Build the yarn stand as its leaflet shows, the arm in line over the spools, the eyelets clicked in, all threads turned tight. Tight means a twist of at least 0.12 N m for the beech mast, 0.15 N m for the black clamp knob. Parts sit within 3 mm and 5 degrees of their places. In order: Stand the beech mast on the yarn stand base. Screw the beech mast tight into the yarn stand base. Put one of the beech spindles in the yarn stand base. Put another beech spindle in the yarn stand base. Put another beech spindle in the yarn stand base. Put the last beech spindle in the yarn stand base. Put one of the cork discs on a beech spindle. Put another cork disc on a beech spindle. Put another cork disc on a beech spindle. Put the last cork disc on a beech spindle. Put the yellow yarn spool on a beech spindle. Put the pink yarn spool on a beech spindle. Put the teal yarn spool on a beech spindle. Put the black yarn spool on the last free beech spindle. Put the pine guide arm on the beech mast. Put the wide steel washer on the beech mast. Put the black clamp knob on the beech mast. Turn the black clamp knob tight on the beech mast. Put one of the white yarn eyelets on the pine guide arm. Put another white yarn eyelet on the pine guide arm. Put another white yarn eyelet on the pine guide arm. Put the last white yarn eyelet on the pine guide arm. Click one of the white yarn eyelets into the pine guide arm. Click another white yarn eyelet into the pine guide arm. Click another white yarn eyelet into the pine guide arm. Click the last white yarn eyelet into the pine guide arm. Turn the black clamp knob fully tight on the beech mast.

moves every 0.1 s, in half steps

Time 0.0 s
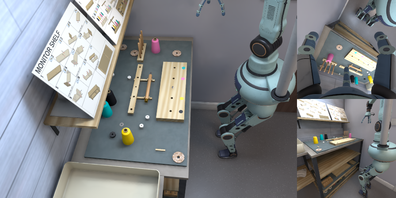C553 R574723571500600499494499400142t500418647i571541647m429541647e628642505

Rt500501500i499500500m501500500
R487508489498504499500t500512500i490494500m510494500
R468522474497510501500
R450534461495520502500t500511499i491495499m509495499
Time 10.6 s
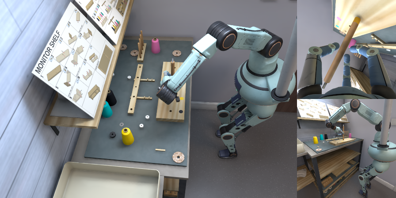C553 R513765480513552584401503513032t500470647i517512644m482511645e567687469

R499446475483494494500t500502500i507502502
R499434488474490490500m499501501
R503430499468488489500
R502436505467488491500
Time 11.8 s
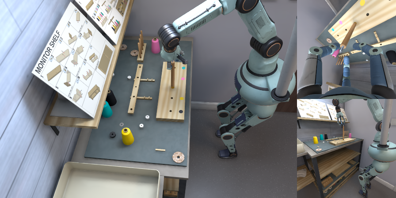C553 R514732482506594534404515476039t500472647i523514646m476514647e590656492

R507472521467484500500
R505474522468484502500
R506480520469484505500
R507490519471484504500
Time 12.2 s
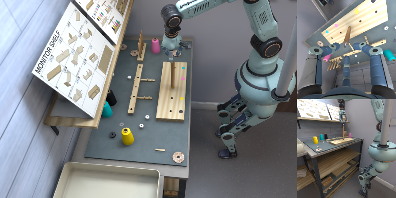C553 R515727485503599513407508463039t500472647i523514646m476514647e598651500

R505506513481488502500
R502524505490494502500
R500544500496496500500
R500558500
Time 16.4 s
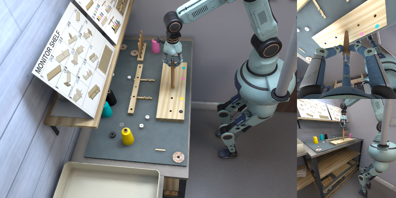C553 R516743487501600500591500541016t500484646i515507646m486508646e597651502

R500498500500456500500t500489500i510507500m490506500
R500500500500418500500t500489500
R500500500500402500500t500492500i506505500
R500500500500398500500
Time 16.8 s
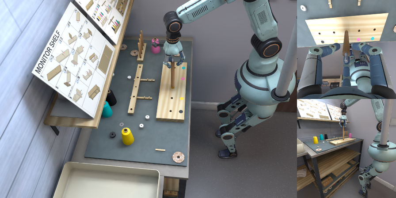C553 R516742487501600500559500581039t500472646i524513646m477514646e597651502

R500500500500400500500m499500500
R500500500500400500500
R500500500500400500500t500500501i500500501
R500500500500398500500
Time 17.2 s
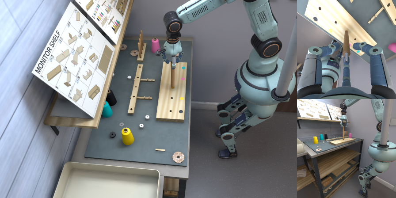C553 R516742487501600500486500599040t500472646i524514646m476514646e597651502

R500500500500398500500
R500500500500400500500
R500500500500398500500
R500500500498398499500
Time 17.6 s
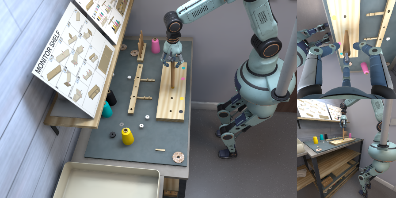C553 R516742487500600500421500561040t500472647i524514647m475514646e597651502

R500500500498398499500
R500500500500398500500
R500500500500400500500
R500500500500398500500
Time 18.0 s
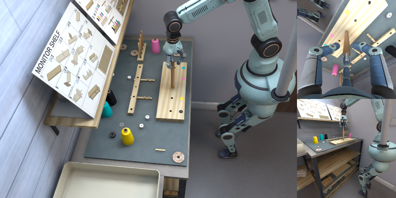C553 R516742487501600500400501497040t500472647i524514647m475514646e597651502

R500500500500400500500
R500500500500398500500
R500500500500398500500
R500500500500398500500
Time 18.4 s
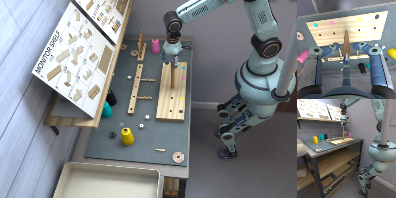C553 R516742487501600500430500429040t500472647i524514647m475514646e597651502

R500500500500398500500
R500500500500400500500
R500500500499400502500
R500500500499398502500
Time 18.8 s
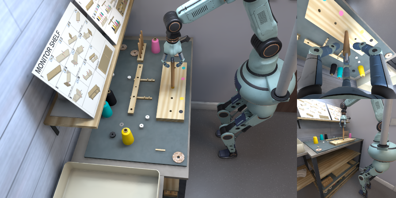C553 R516742487501600500500500400040t500472647i524514647m475514646e597651502

R500500500500398500500
R500500500500398500500
R500500500500400500500
R500500500500400500500
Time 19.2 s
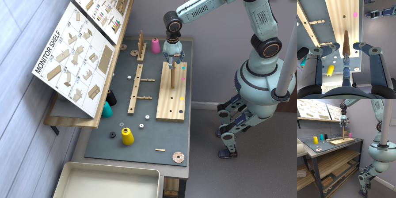C553 R516742487501600499577499436040t500472647i524514647m475514646e597651502

R500500500500400500500
R500500500499404502500
R500500500499442502500
R500500500500480500500
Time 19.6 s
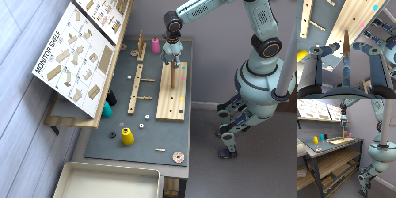C553 R516742487501600499600499494040t500472647i524514647m475514646e597651502

hold
hold
Rt500513500i489494500m510494500
hold
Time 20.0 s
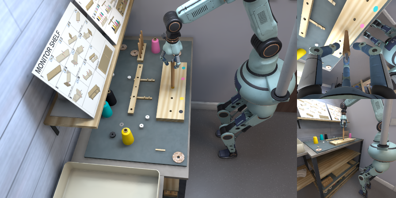C553 R516742487501600499600499495040t500472647i524514647m476514646e597651502

Rt500513499i488493499m510494500
Ri494497499m505497500
Rt500501500i499499500m505498500
Rt500506497i492495496m507496496
Rt500516491i480488487m519489488
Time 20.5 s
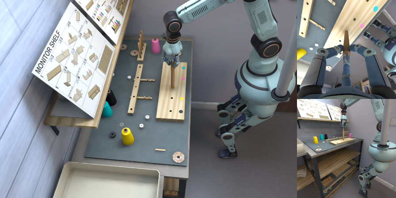C553 R516742487501600499600499495017t500484647i514508647m486508647e597651502

Rt500519490i477487485m521488486
R500500500500522500500t500517491i479488486m519489487
R500500500500564500500t500517491i479487486m520489487
R500502500500592500500i478487486
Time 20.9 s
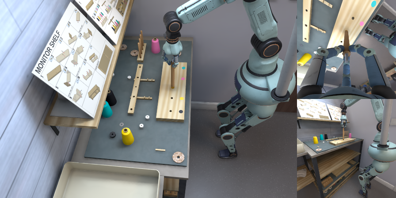C553 R516742487501600499596499473014t500485646i513507646m487508646e596651502

R500502500500600500500t500518490i477486484m521488486
R500502500500602500500t500521488i474485481m524486483
R500504500501602498500t500523486i471483478m526484480
R500504500501600498500t500524486i470483477m528484479
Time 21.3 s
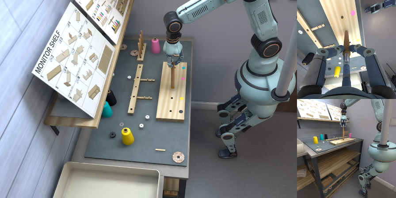C553 R516743487501600500550499413013t500486646i513507646m487507646e596651502

R498504499500600500500t500524485i470482476m528484478
R498504499500600500500i469482476m528483478
R500504500500600500500
R498504499500600500500
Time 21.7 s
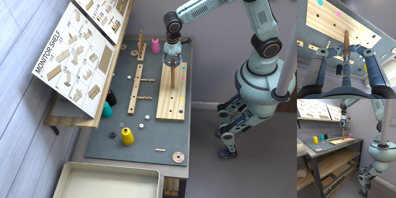C553 R516743487501600500475500403013t500486646i513507646m487507646e596651502

R498504499500600500500t500525485i468482475m529483477
R498504499500602500500
R498504499500602500500
R498504499500600500500
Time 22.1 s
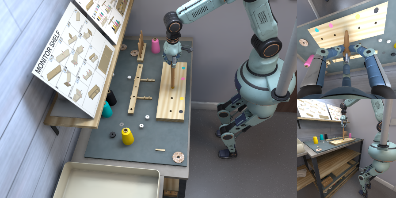C553 R516743487501600500419500441013t500486646i513507646m487507646e596651502

R498504499500600500500
R498504499500602500500
R497504501500602500500
R497504501500600500500
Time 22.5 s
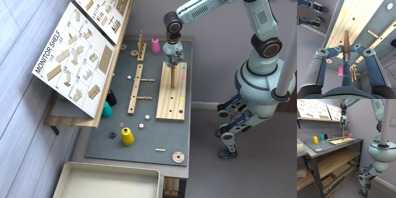C553 R516743487501600500403501523013t500486646i513507646m487507646e596651502

R498504499500602500500
R498504499500602500500
R497504501500602500500
R499504502500600500500
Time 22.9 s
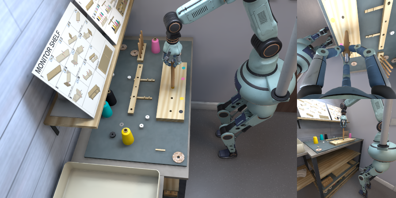C553 R516743487501600500438501578013t500486646i513507646m487507646e596651502

R499504502500602500500
R497504501500602500500
R497504501500604500500
R500504500500604500500
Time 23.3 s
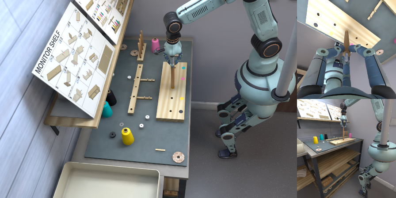C553 R516743487501600500521500598013t500486646i513507646m487507646e596651502

R500504500500600500500
R499504502500600500500
R499502502500600500500
R500502500501580498500i469481475
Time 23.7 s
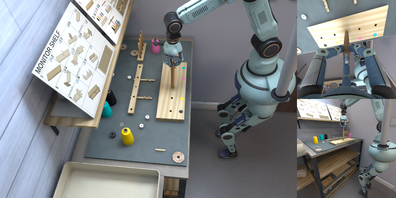C553 R516743487500600500583500556013t500486646i513507646m487507646e597651502

R500504500501538498500
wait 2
R500502500t500519490i475485483m523487485
R499500502t500507497i491494495m508495496
Rt500499500i501500500m499500500
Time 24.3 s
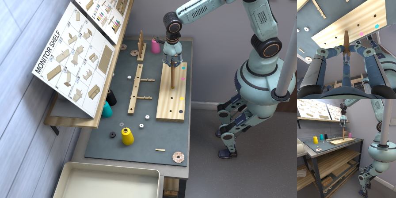C553 R516743487501600500591499541014t500485646i513507646m487507646e596652502

R500498500499492502500t500497500i503502500m498502500
R500498500499458502500t500495500i504502500m496502500
R500500500500418500500t500488500i511506500m490506500
R500500500500402500500m490506500
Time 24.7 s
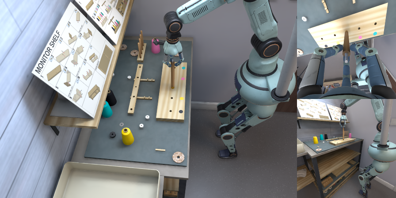C553 R516743487500600500574500568025t500479646i518510647m482510646e597651502

R498500499500400500500t500493500i507504500m493504500
R500500500500398500500
R500500500500398500500
R500500500500400500500
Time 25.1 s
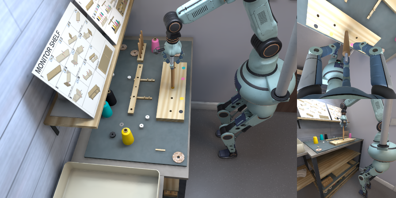C553 R516743487500600500505500600040t500472646i525514647m475514646e597651502

R500500500500398500500
R500500500500400500500
R500500500500400500500
R500500500500400500500
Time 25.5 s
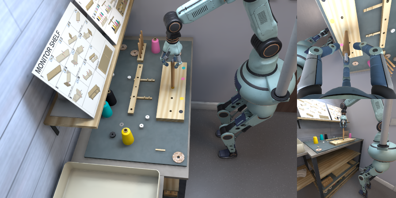C553 R516743487500600500442500581040t500472646i525514647m475514646e597651502

R500500500500398500500
R500500500500398500500
R500500500500400500500
R500500500500400500500
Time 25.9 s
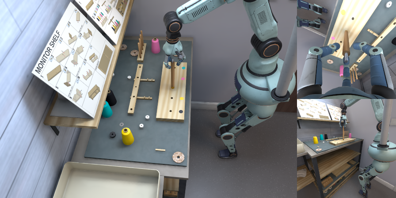C553 R516742487500600500400500507040t500472646i525514647m475514646e597651502

R500500500500400500500
R500500500500400500500
R500500500500398500500
R500502500500400500500
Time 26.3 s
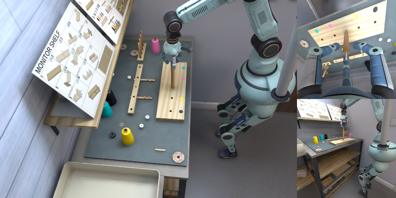C553 R516742487501600499418500443040t500472646i525514647m475514646e596651502

R500502500500400500500
R500500500502398501500
R500500500502400501500
R500500500500398500500
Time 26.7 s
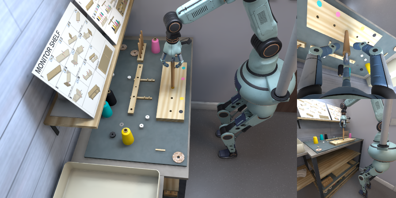C553 R516743487501600500490500401040t500472646i525514647m475514646e596651502

R500500500500398500500
R500500500500400500500
R500500500500398500500
R500500500500398500500
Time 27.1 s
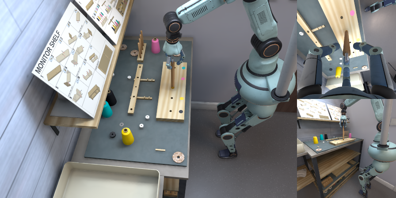C553 R516743487501600500555499416040t500472646i525514647m475514646e596651502

R500500500500398500500
R500500500500398500500
R500500500500406500500
R500500500500442500500
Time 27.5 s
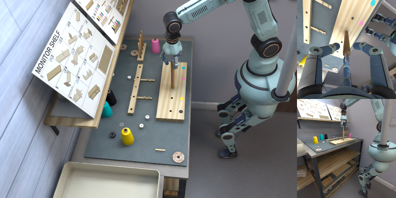C553 R516743487501600500599499486040t500472646i525514647m475514646e596652502

hold
hold
hold
Rt500512500i489494500m510495500
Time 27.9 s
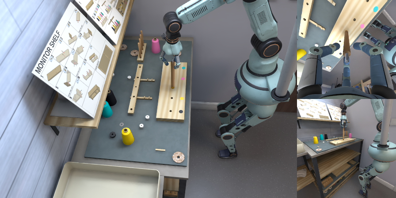C553 R516743487501600500600499495040t500472646i525514647m475514646e596652502

hold
Rt500512500i489494500m510494500
Rt500505500m506496500
Ri495497500m504497500
Rt500505497i493496496m506497497
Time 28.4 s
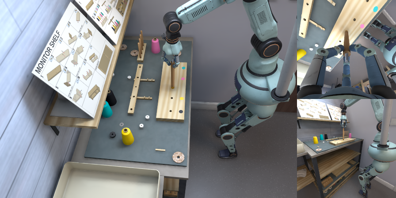C553 R516743487501600500600499494017t500484647i515508648m485509647e596651502

Rt500516491i480489487m518490488
Rt500524486i471483477m528484479
R500500500500522500500
R500500500500564500500t500524485i470483476m529483477
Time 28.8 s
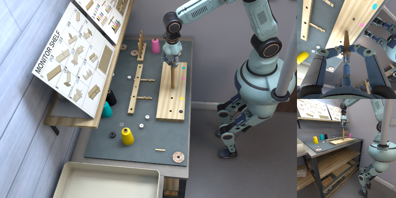C553 R516743487501600500598499481013t500486646i513507646m487508646e596652502

R500500500500592500500t500522487i472484479m527484480
R500500500500600500500t500518490i476486483m522486484
R500502500500602500500t500521488i473485480m525484481
R501502498500602500500t500523486i470483477m528483478
